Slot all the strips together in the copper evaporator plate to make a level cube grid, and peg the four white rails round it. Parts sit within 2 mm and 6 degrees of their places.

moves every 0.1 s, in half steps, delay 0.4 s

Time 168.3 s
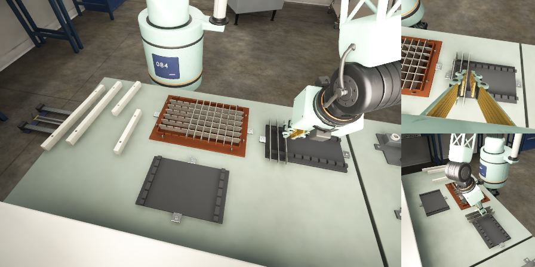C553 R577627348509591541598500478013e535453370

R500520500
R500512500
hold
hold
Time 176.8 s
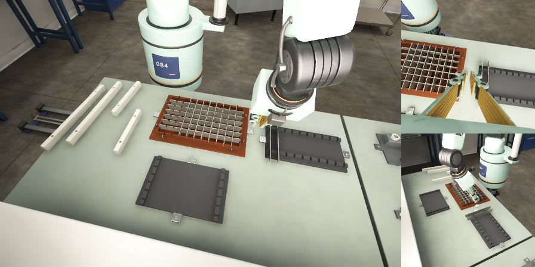C553 R553622355507590542598502480013e522443373

R510518497
R503512498
R500506500498502497500
hold
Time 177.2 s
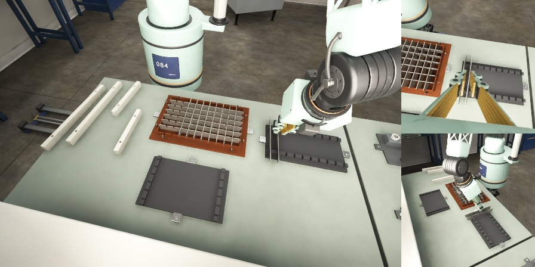C553 R569624350507590542598502480013e531449371

hold
hold
R500510500
R500520500500502500500
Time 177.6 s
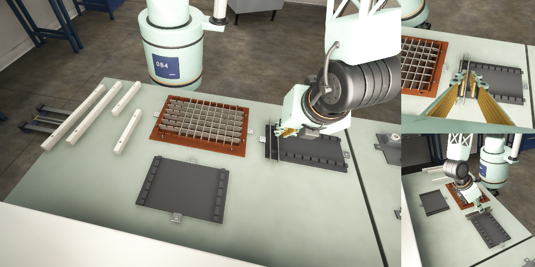C553 R571627350509590542598500479013e532451370

R502526499
R502520499
R500512500
R500504500
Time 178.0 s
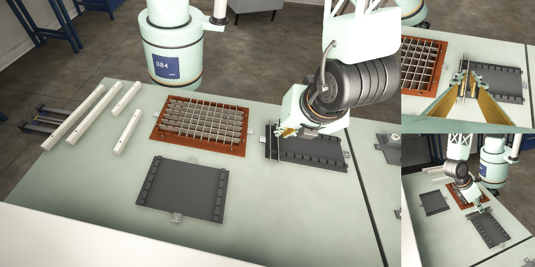C553 R571628350510591541598499479013e532451370

hold
R500500500500500500487
R500500500
hold
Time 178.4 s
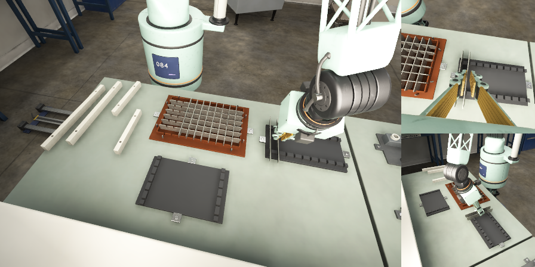C553 R571632350510591541598500478013e533454368

hold
hold
hold
R500478500
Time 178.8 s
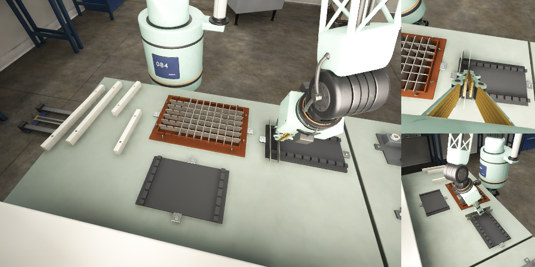C553 R571632350510591541597500478001e533454368

R496456501
R473440508
R445442518
R416458526
R397482531
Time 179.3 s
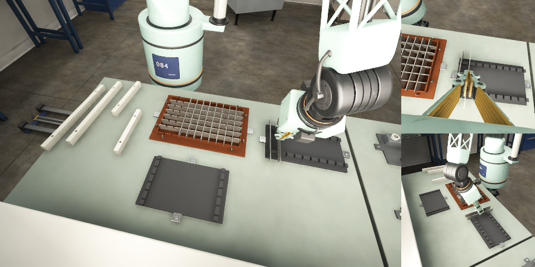C553 R571631350510591541597500478001e533453368

R391500533
R389502535
R389500535
R387500534
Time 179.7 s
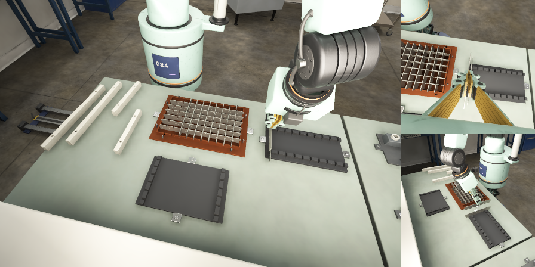C553 R558619354511591540597498477001e524442374

R389500535
R389500535
R388500536
R387502534
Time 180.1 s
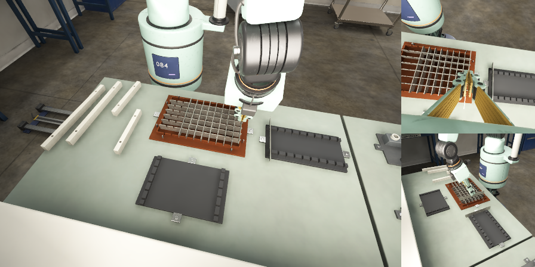C553 R535619361512591540597497477001e509437374

R388502533
R391502533502496506500
R400506532
R414514527
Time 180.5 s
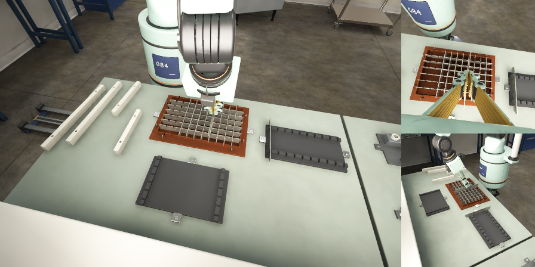C553 R511619368512591540597497477001e495433374

R441520519
R468522511
R487518503
R497512500
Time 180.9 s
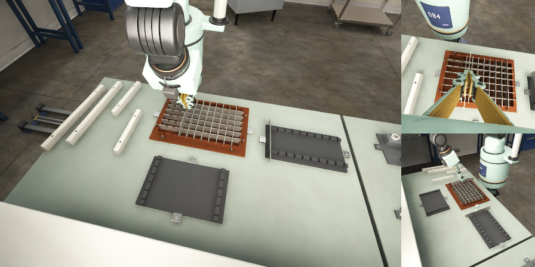C553 R490620375512591541597497477001e479430374

R502506499
R502504499
hold
R500502500
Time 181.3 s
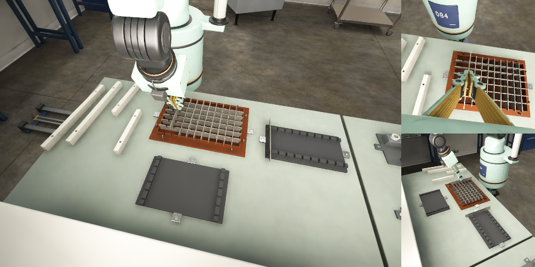C553 R483624377510590542598500478001e474433371

hold
hold
hold
R499502498
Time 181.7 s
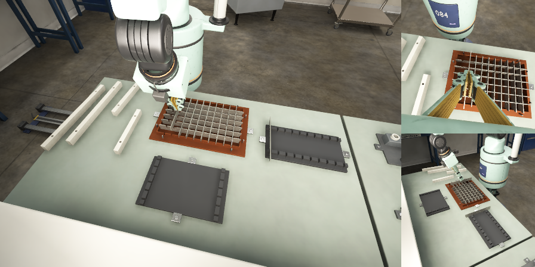C553 R483625377509590542598500478001e475434370

R499504498
R499508498
R500510500
R500510500
R500508500
R500508500
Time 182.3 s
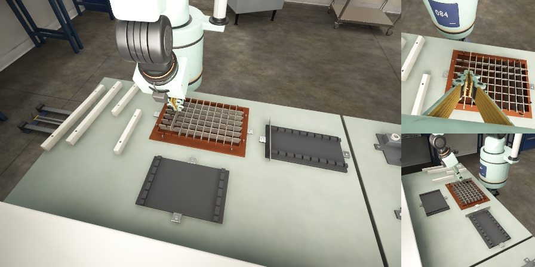C553 R483625377509590542598500478001e474434370

R500510500
R500510500
R500508500
R500508500
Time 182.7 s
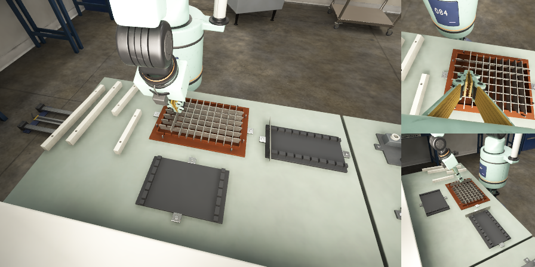C553 R483627377509590542598500478001e474436368

R500510500
R500510500
R500510500
R500508500
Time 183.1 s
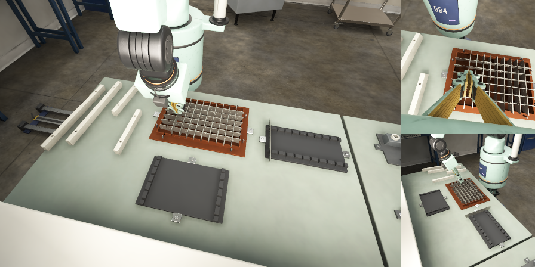C553 R483629377509590542598500478001e474438366

R500508500
R500506500
hold
hold
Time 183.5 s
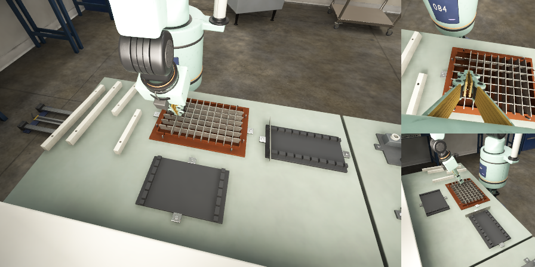C553 R483632377509590542598500478001e475439364

R500502500500500500510
R500502500500500500507
hold
R500500500
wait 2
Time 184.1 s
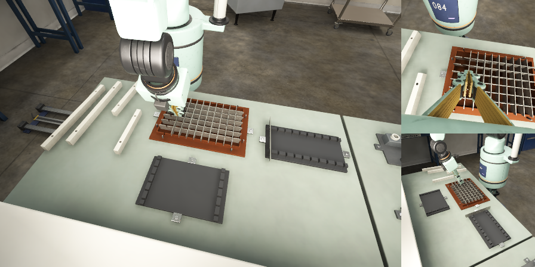C553 R483633377509590542598500478001e475440364

hold
hold
R500482500
R506462498
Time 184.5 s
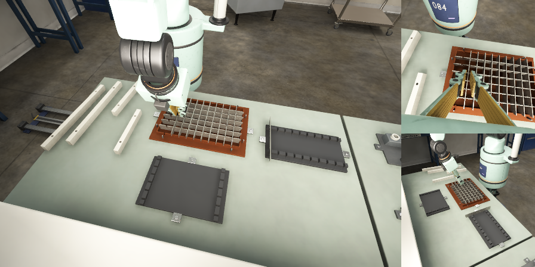C553 R483633377509590542598500478013e475440364

R531452491
R559458481
R584472471500500500500
R597486471
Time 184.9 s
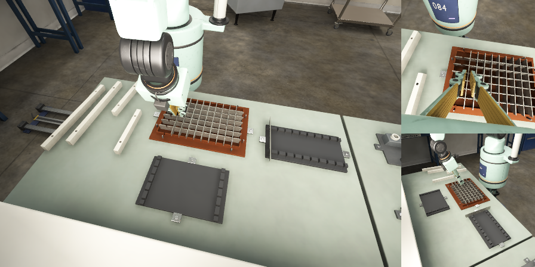C553 R483632377509590542598500478013e475439365

R602498467
R602502467
R605500468
R605502468
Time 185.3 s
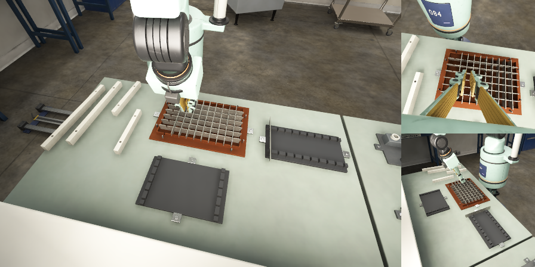C553 R494623373509591541598501479013e483433372

R605502468
R603502466
R605502468
R605502468
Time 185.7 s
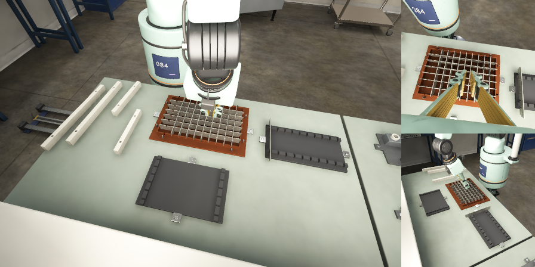C553 R515622367507591541598502479013e498435372

R605502468
R600502468
R592508470
R578512476499504496500
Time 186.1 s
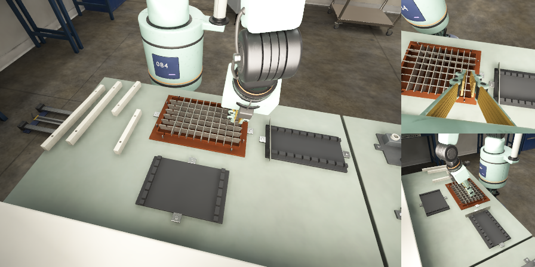C553 R537622360507591542598502479013e512439372

R550520483
R527522492
R507518497
R502512499
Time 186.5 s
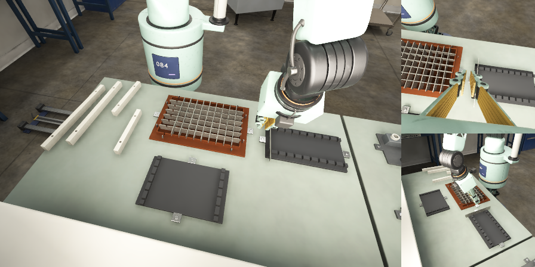C553 R557623353507591542598502479013e524445372

R500506500
hold
hold
hold
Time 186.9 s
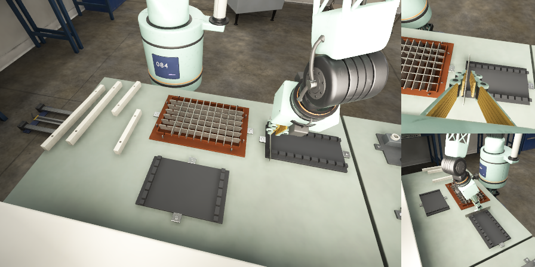C553 R564626351508591542598501478013e529449370

R500510500
R500520500500498500500
R500526500
R498522501
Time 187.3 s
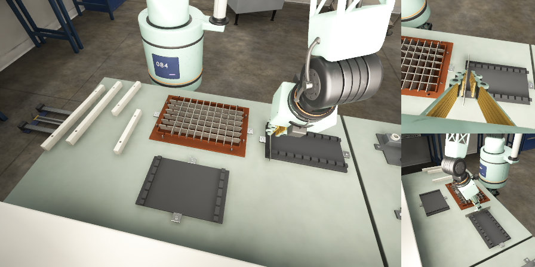C553 R564627351510591541597500477013e528449370

R498512501
hold
hold
R500500500500500500487
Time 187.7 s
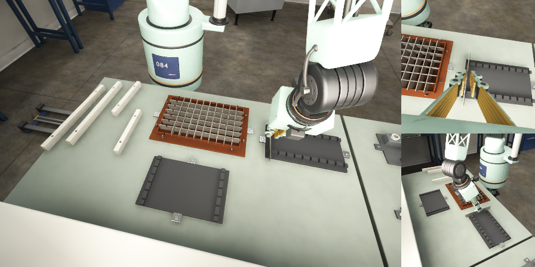C553 R565630351509591541598500478013e529452368

hold
hold
hold
hold
hold
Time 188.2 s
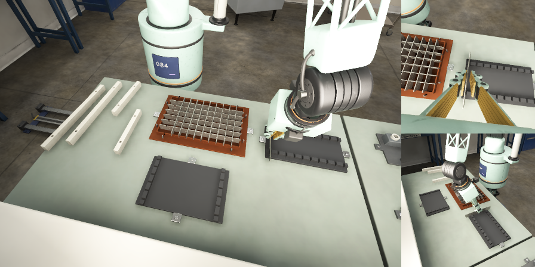C553 R564632351509591541598500478013e530453368

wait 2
R500478500
R496456501
R473440508
R447442517
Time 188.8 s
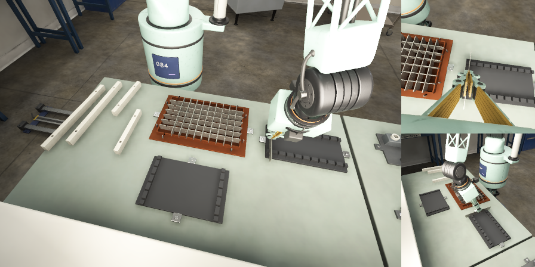C553 R564632351509591541598500478001e530453367

R418460525
R398482533
R389498535
R389500535
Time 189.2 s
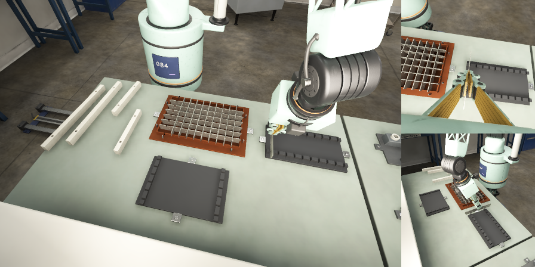C553 R562625352509591541598500478001e527447371

R389500535
R389502535
R389500535
R389500535
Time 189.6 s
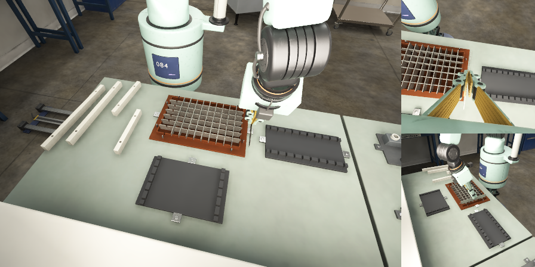C553 R543619358511591541597498477001e513438374

R388500533
R388502533
R389502535
R391502533
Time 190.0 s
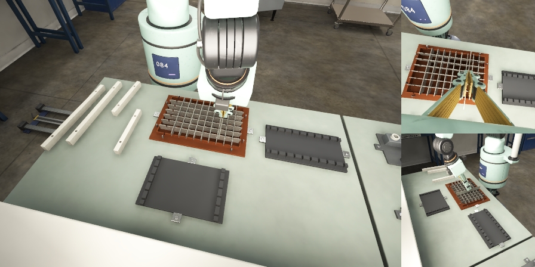C553 R519619365512591541597498477001e498434374

R400506532
R413514526
R443520518
R468522508
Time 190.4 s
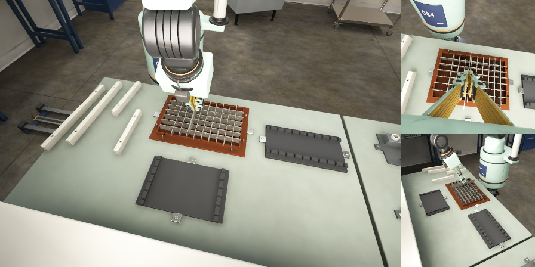C553 R496620372512591541597497477001e482431374

R488518504
R497510500
R500506500
hold
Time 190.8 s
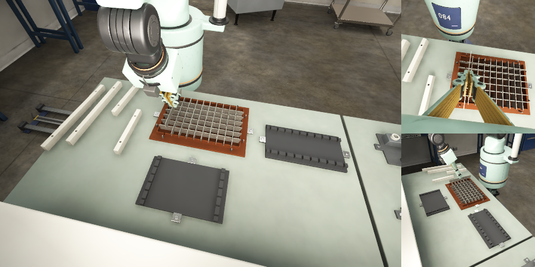C553 R478622378512591541597498477001e469431373

R500504500
R500502500
hold
hold
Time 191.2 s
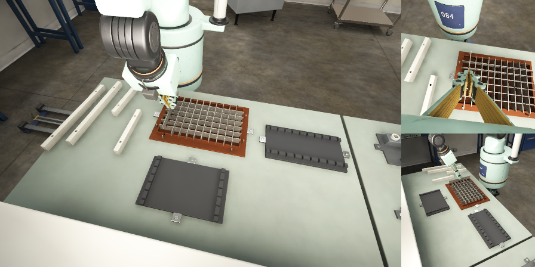C553 R477624378509591542598500478001e469433371

hold
R502502499
R502504499
R500508500
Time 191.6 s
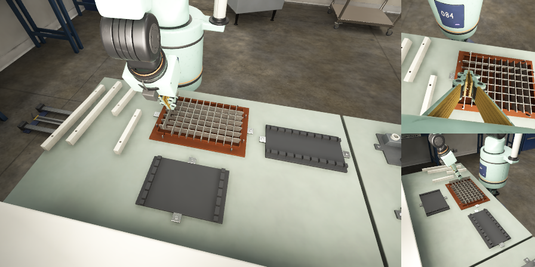C553 R477625378509591541598500478001e469434370

R500510500
R500512500
R500510500
R500510500
R500510500
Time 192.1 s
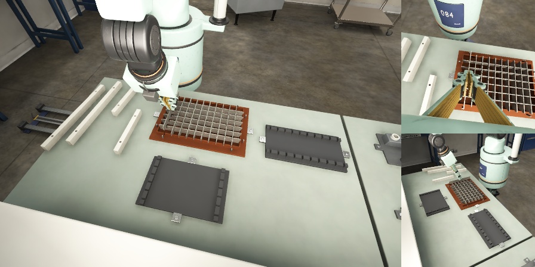C553 R477626378509591541598500478001e469434370

R500512500
R500512500
R500512500
R500512500
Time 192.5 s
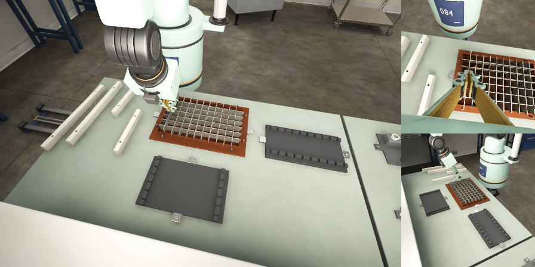C553 R477628378509590542598500478001e469436368

R500510500
R500508500
R500506500
hold
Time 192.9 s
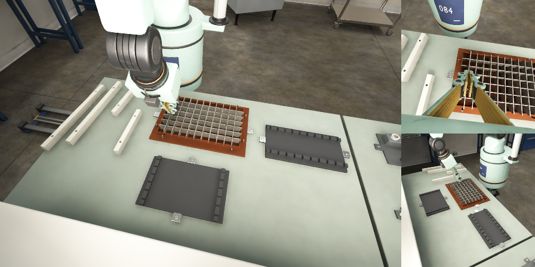C553 R477631378509590542598500478001e469439365

hold
R500502500500500500510
R500502500500500500507
hold
hold
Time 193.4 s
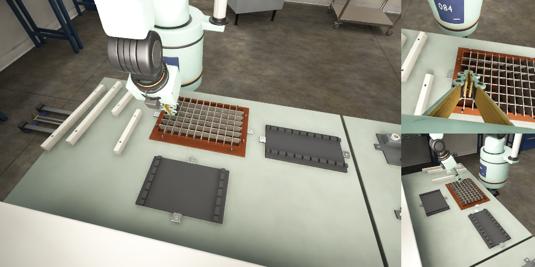C553 R477633378509590542598500478001e469440364

hold
hold
hold
R499480498
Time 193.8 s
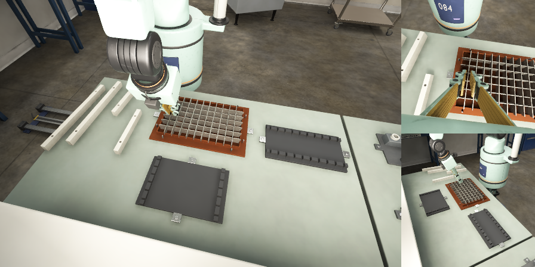C553 R477633378509590542598500478013e469440364

R492462496500500500517
R468454485
R438464470
R415476458
R405490455
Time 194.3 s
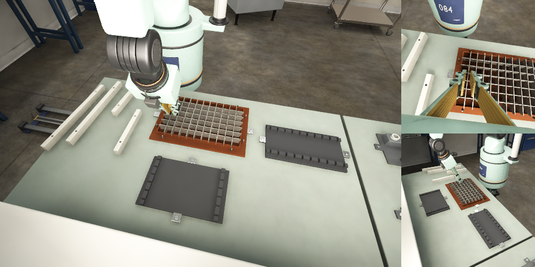C553 R477630378509590542598500478013e469439365

R402502451
R403506452
R412510458500500503500
R426516465
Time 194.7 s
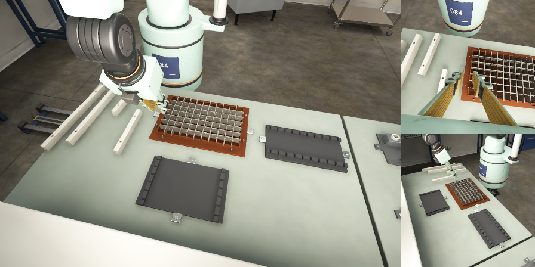C553 R464623372510591541598499478030e461434371

R451524478
R477526488
R492520496
R497512500
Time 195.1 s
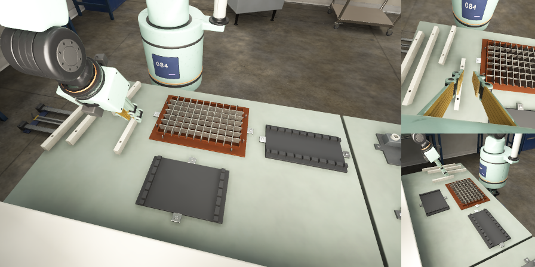C553 R445624362512590542597498477030e446437369

R500506500
hold
hold
hold
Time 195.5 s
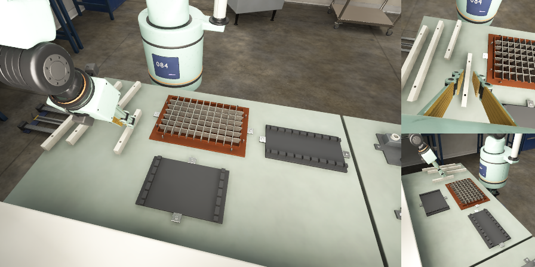C553 R440629360511590542597499477030e441442365

R500510500
R500520500
R500524500
R500518503
R500512503
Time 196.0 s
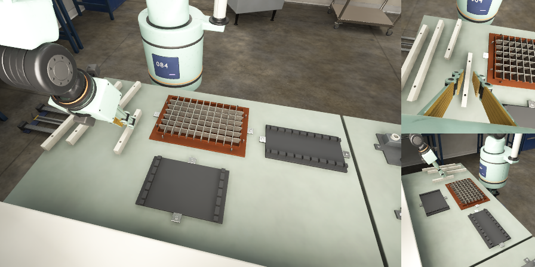C553 R440629360510590541598500478030e442442365

hold
hold
R500498500498500501470
hold
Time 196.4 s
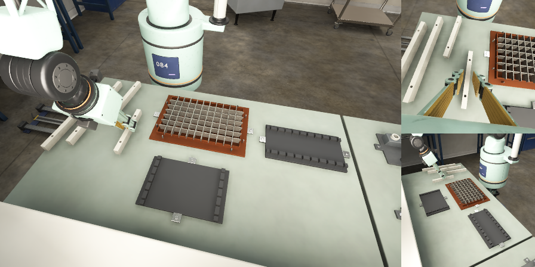C553 R440633360510590542598500478030e441445362

hold
hold
hold
hold
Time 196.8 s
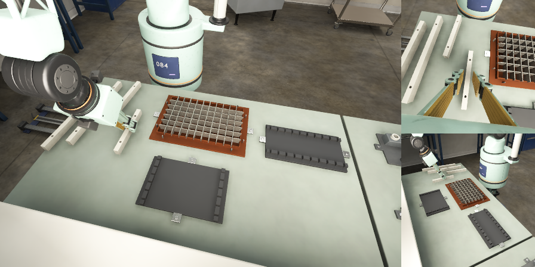C553 R440634360510591541597500478030e441446362

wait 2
R500482500
R504462499
R521444501
R542442502
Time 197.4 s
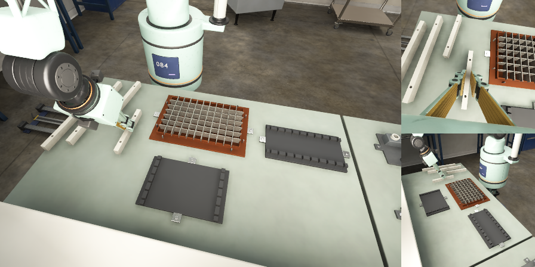C553 R440634360509591541597500478015e441445362

R571454502
R594472502
R604488502503500498500
R608492503
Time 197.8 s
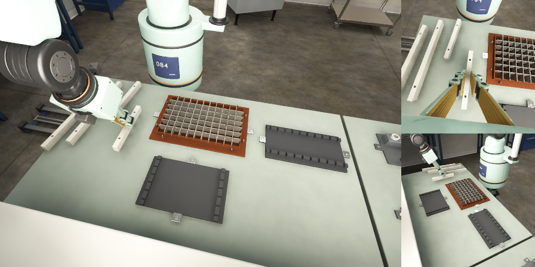C553 R441627360509591540597500478015e443440367

R608496503
R608498503
R607500502
R607500502
